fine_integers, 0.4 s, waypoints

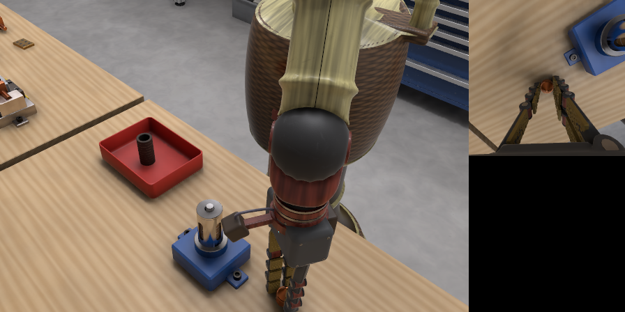R 609 229 24, 0 0 -100, -64 -77 0, 26. Camera 950 357 591, -63 -41 -66, -55 83 1
60868,22856,2423,-29518,10650,20,2571

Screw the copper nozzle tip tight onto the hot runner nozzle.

60815,20515,10044,-30244,8441,8,1629
